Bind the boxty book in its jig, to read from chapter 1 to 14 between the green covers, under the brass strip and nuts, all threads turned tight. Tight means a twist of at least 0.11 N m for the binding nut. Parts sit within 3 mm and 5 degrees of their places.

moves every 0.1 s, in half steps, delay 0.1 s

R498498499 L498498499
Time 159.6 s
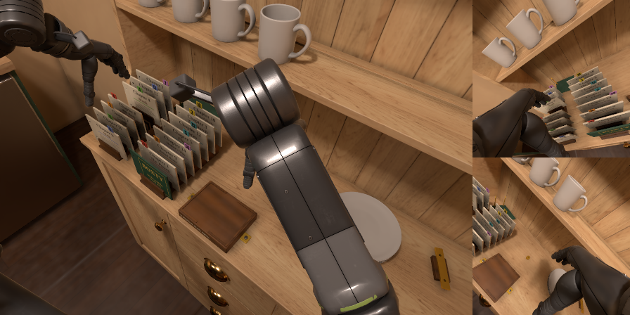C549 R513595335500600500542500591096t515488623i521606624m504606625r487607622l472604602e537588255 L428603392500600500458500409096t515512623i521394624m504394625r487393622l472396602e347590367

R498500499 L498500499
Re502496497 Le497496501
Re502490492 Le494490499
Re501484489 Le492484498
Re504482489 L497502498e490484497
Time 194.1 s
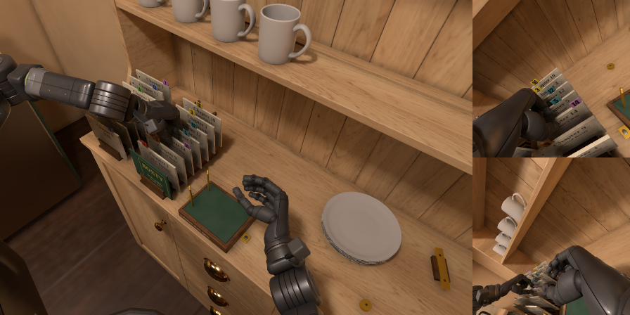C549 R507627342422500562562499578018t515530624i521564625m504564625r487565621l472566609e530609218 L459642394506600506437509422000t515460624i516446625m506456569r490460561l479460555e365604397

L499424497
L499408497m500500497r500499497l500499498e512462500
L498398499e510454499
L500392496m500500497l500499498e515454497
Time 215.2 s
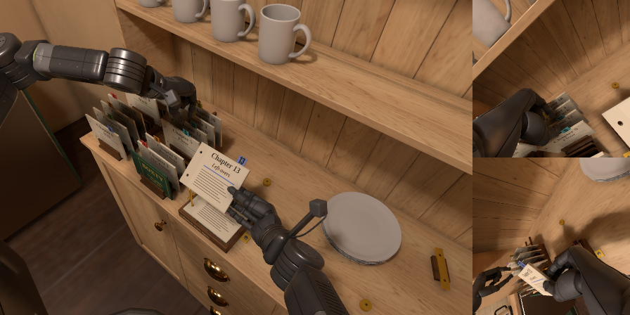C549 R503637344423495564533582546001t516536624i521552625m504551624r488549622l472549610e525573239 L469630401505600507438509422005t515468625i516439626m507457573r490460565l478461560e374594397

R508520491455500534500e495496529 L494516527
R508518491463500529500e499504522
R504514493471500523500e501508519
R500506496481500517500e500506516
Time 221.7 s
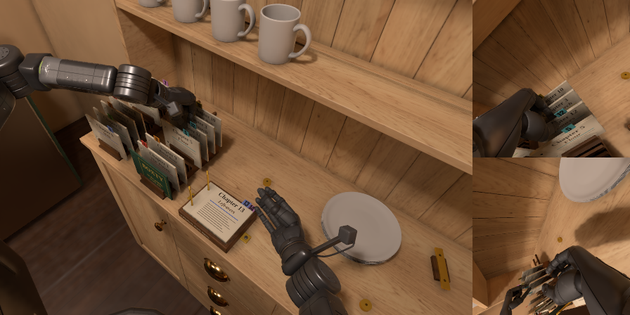C549 R521638347442481579545574550019t515530624i521564625m504564625r488564621l472566610e530595226 L468642405505600507437509422000t515461624i516446626m507455563r490458556l478459551e372599398

R528494507501520487500e502534485
R522502501495518488500e502534485
R514506496492512491500e500536484
R505512491488504493500
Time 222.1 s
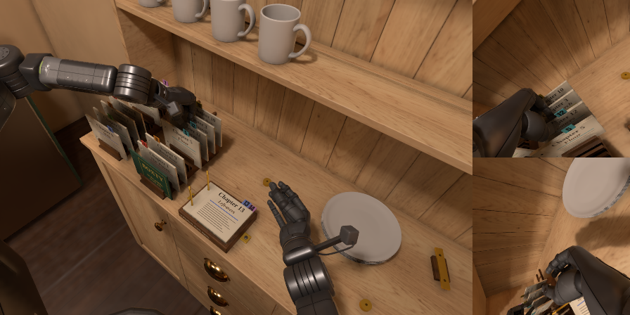C549 R527638348451487586557570543019t515530624i521564625m504564625r488564621l472566610e530602223 L468642405506600507437509422000t515461624i516446626m507455563r490458556l478459551e372599398

R498512487487498495500
R485508487486492497500e497526480
R478506483488488498500e496584463
R467506472488480500500
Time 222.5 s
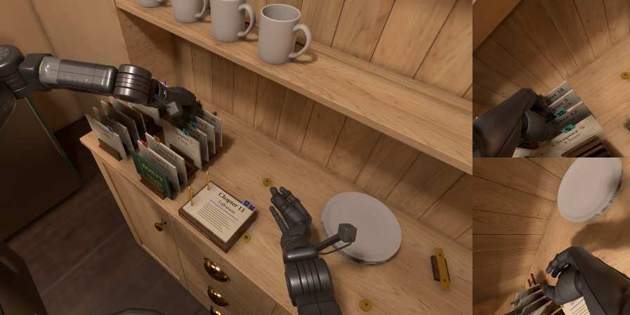C549 R526641347450497587559572537019t515530624i521564625m504564625r488564621l472566610e530606220 L468642406506600507437509422000t515461624i516446626m507455563r490458556l478459551e372599397

R465494473494476499500
R463484479498476499500
R463484479502476501500e495518484
R465482480503478502500e496514486
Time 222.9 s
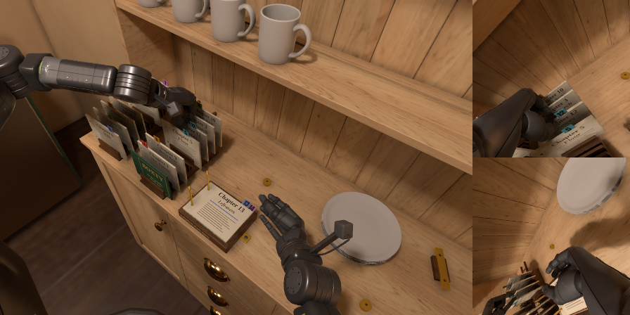C549 R519640341437500577552574543019t515530624i521564625m504564625r488564621l472566610e529613215 L468642405505600507437509422000t515461624i516446626m507455563r490458556l478459551e372599398

R470482481506480501500e496512486
R473482482506482501500
R480484486506486501500
R487486490504490500500
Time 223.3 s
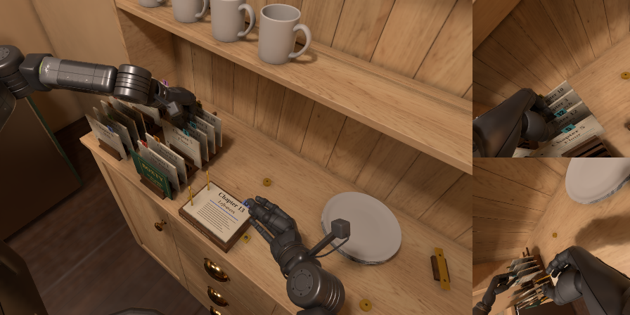C549 R513636337427497568545573552019t515530624i521564625m504564625r488564621l472566610e528615213 L468642405505600507437509422000t515461624i516446626m507455563r490458556l478459551e372599398

R492492493
hold
hold
hold
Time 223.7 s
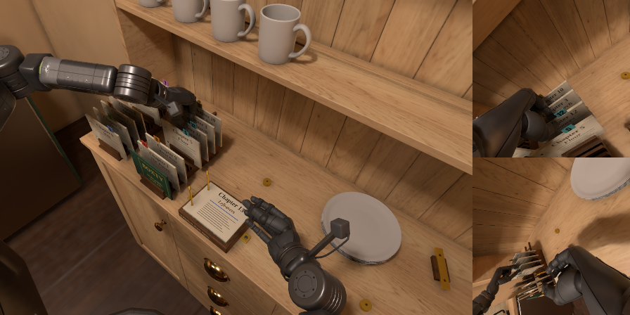C549 R511635336425496566543572554019t515530624i521564625m504564625r488564621l472566610e528615213 L468642405505600507437509422000t515461624i516446626m507455563r490458556l478459551e372599398

hold
Re496526500
Re493544501
Re490548501
Re489546503
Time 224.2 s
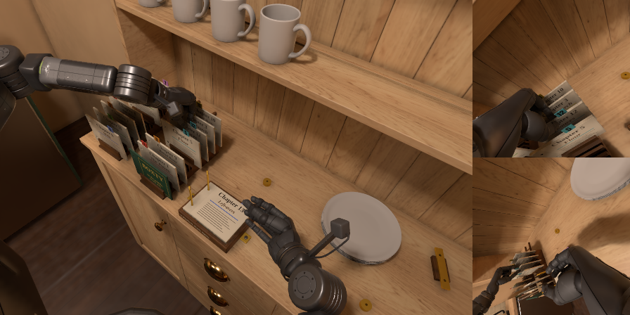C549 R511635336425496566543572554019t515530624i521564625m504564625r488564621l472566610e527622213 L468642405505600507437509422000t515461624i516446626m507455563r490458556l478459551e372599398

Re488548505
Re487550506
Re485552510
Re483552513
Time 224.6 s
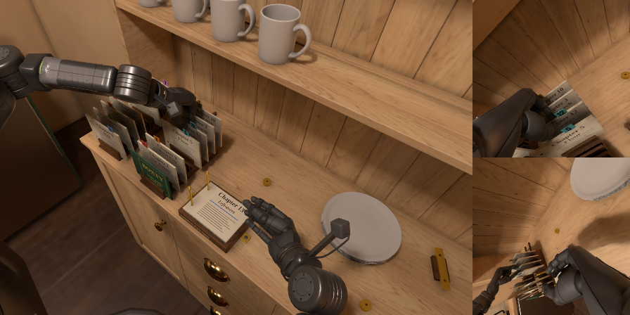C549 R511635336425496566543572554019t515530624i521564625m504564625r488564621l472566610e524632214 L468642405505600507437509422000t515461624i516446626m507455563r490458556l478459551e372599398

Re480554514
Re478556518
Re476558523
Re479546520
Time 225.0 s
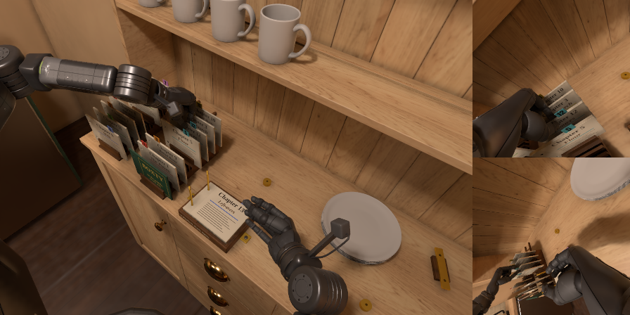C549 R511635336425496566543572554019t515530624i521564625m504564625r488564621l472566610e520644217 L468642405505600507437509422000t515461624i516446626m507455563r490458556l478459551e372599398

hold
hold
hold
R498496499505500496500 L499478497
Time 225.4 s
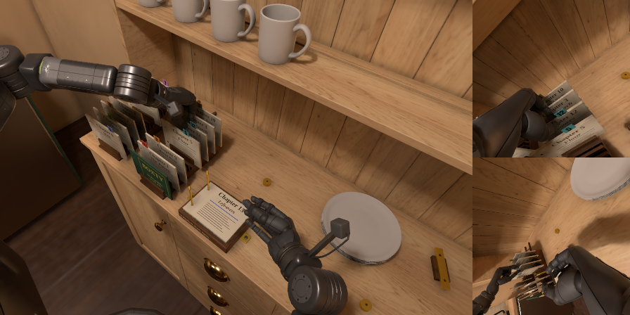C549 R511635336425496566543572554019t515530624i521564625m504564625r488564621l472566610e518647219 L468642405506600507437509422000t515461624i516446626m507455563r490458556l478459551e372599398

R496492502510500490500 L498458496501500498500
R494490503519498483500 L493436492507500495500
R490486506524498477500 L486426485513500489500
R488482509533498470500 L480414475521500484500
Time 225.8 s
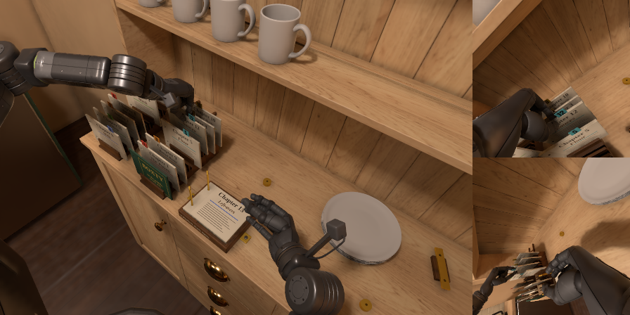C549 R511634337424496565550560562019t515530624i521564625m504564625r488564621l472566610e517649218 L467631404509599511438515423000t515461624i516446626m507455563r490458556l478459551e370596397

R486476513541498464500 L477404471524500482500e471470495
R486476513543498460500 L484400472520500486500
R486476513543498460500 L495402472512500491500
R489482512538500466500 L517432450501500498500
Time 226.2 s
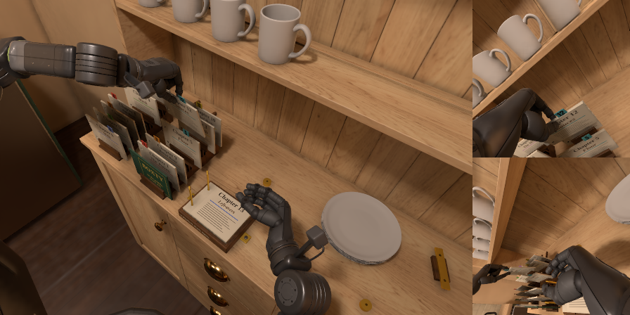C549 R508629340422499562560523576019t515530624i521564625m504564625r488564621l472566610e512655221 L464611399520595525440532426000t515461624i516446626m507455563r490458556l478459551e367590396

R492486509531500474500 L539466423493498505500
R495490504522500482500 L550488407490498510500e595460490
R497492501513500489500 L551496405490498510500e598460482
R497494498507500492500 L551500402488498509500e595466478
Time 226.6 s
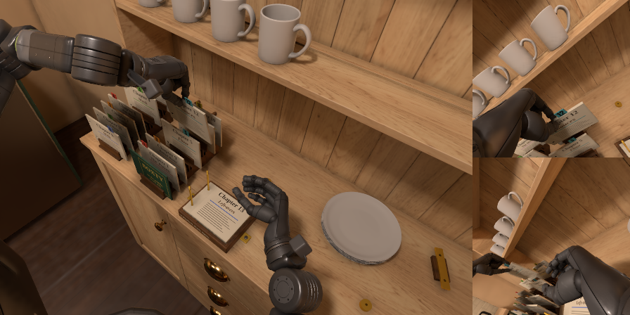C549 R507627342422500562562501578019t515530624i521564625m504564625r488564621l472566610e509660224 L473606382515597519440524424000t515461624i516446626m507455563r490458556l478459551e385582394

R497496498 L550506404488498509500e599474471
L546516411489498507500e587484471
L544524419489498507500
L533526438492500507500
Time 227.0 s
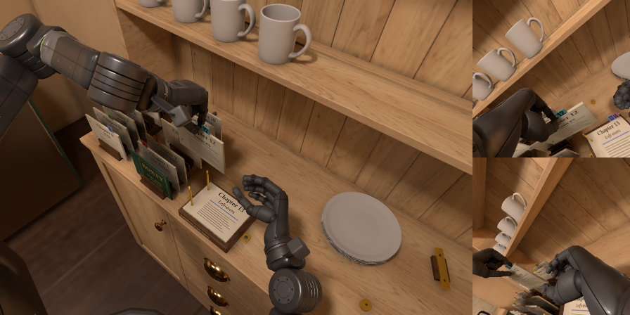C549 R507627342422501562562500578019t515530624i521564625m504564625r488564621l472566610e509661224 L483610363508599511440514421000t515461624i516446626m507455563r490458556l478459551e404578388

L521522455495500504500
L508514477497500501500
hold
hold
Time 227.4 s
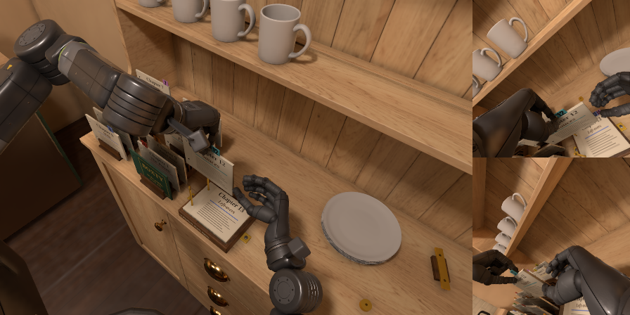C549 R507627342422501562562500578019t515530624i521564625m504564625r488564621l472566610e509661224 L487614357506599509440511421000t515461624i516446626m507455563r490458556l478459551e410579385

L496496500
hold
L498498499
R497498501
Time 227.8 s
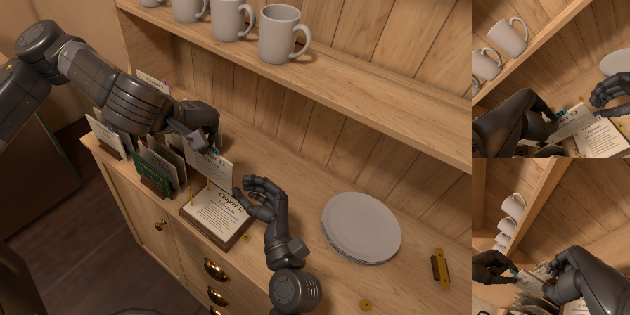C549 R507627342422501562562500578019t515530624i521564625m504564625r488564621l472566610e509661224 L487613357507599509440511421000t515461624i516446626m507455563r490458556l478459551e410579385

L497498501
hold
hold
hold
R484498507
